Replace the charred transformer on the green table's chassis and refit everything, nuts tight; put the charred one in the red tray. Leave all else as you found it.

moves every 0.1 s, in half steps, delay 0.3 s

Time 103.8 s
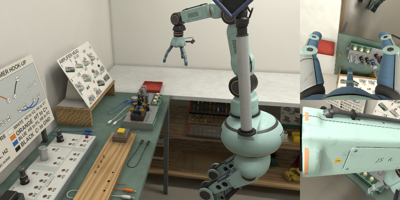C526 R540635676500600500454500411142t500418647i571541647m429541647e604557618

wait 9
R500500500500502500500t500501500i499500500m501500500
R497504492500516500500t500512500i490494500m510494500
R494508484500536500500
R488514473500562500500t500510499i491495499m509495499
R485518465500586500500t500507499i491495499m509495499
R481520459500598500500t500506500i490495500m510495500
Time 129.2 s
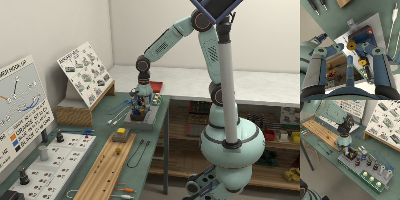C526 R490675586500600500468500595040t500475647i524523648m478513646e560559585

R454500554i498497499
R495500570i501499500m510503500
R539502555m513501499
R567500508m504501499
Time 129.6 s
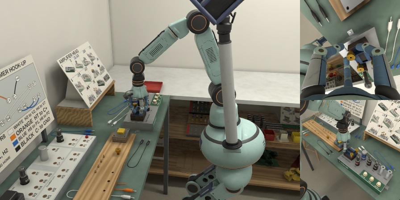C526 R482675584501600501468500595041t500475647i521512647m465506647e553561584

R571502473t500513497m501502500
R523500444t500508498
R473500433t500502499
R440502462t500499500i499489499
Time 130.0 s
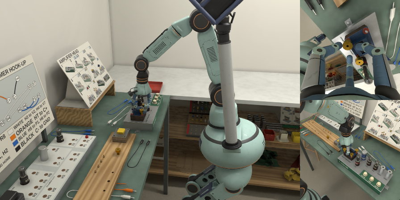C526 R490675590500600500468500595035t500472647i522512647m479511646e558560586

R433502507i496487498
R459500552i499495499
R493500574i501498500m513507499
R536502551m515505498
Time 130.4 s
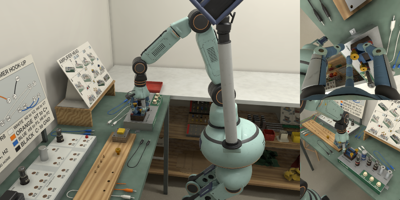C526 R484675582501600501468500595038t500476646i522515647m471509647e556560584

R571500512m504501499
R569502474t500512498
R527500440t500508498m499500500
R473500438t500502500
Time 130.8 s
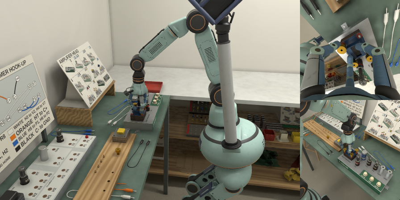C526 R485675591501600500469501595040t500465648i521512646m479513646e554561586

R438502457i499489499
R437502504t500499500i497486498
R454500554t500499500i499495499
R495500570i501498500m511502499
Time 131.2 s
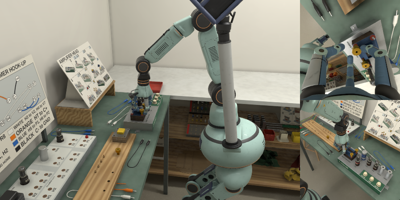C526 R487675582500600501468500595037t500476646i523520648m479513646e559559585

R539502555m512500498
R567500508m504501499
R571500473t500513497m501502500
R525498445t500508498
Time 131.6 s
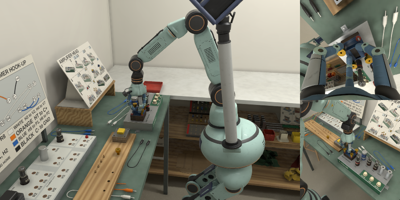C526 R481675591500600499469500595039t500468648i521512646m476511647e552562586

R472500435t500502500
R440502462t500499500i499489499
R432502505i496487498
R457500551i499495499
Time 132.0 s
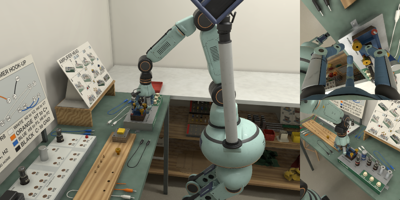C526 R491675585500600501468499595040t500476646i521528647m479512646e561559585

R491500573i501498500m513507499
R536502551m515504498
R571500512m504500499
R567500473t500512498m500499500
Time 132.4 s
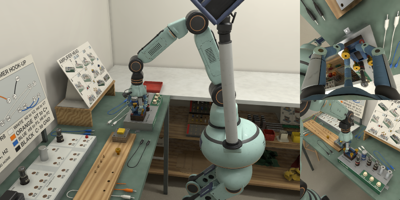C526 R481675588501600500468500595037t500475646i521512646m472511648e552562585

R527498440t500508498
R472502439t500502500
R438502457i498489499
R437502504t500499500i496487498
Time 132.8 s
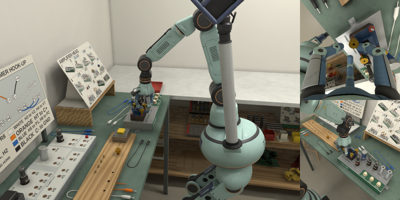C526 R492674588499600500468500595037t500475647i522520647m479512646e560559586

R454500554t500499500i499495499
R495500570i501498500m512507499
R532502556m515505497
R538500504m504501499
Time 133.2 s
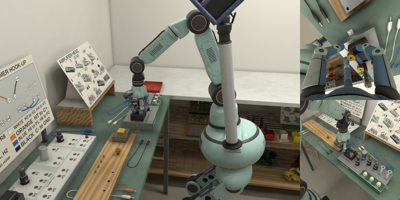C526 R482675584501600501468500595040t500475646i520514646m465505648e553561584

R527502470t500513497
R506500472t500512497m499500500
R498500486t500504499m499499500
Rt500499500
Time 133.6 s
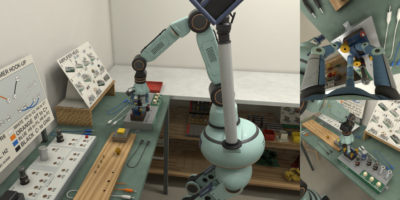C526 R486675589500600500468500595035t500473647i521512646m479513646e556560586

hold
hold
hold
R508500521
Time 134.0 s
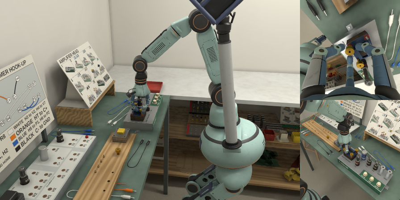C526 R486675587500600500468500595033t500476646i521512646m479512646e556560585

R518500534
R528498495
R526498446t500502500
R488500440
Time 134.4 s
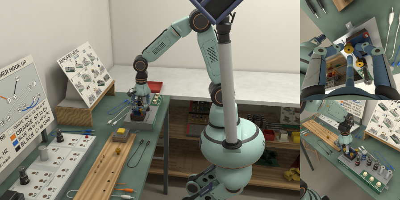C526 R487675590500600500468500595034t500474647i521512646m479512646e557560586

R447502461
R437502509i495490498
R452500553i498497499m502501500
R496500568m512508500
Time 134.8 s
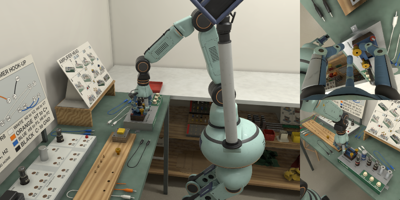C526 R487675582500600501468499595036t500475647i524517647m479512646e559559585

R538502557i500501500m516506498
R568500511m504501499
R575502475t500512497
R525500445t500508498
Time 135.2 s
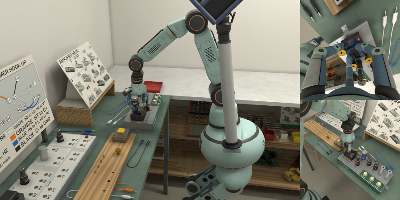C526 R481674591500600499468500595038t500469648i521512646m477513647e553562586

R473502433t500502500
R438502461t500499500i500490499m499499500
R436500502t500499500i498485499
R478500530i500495500m503501500
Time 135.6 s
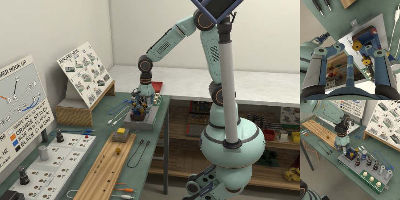C526 R491674585500600501468499595039t500476646i519529647m479513646e561559585

R519502535m513506499
R523502521i501500500m515505498
R511500505m506501499
Rm501500500
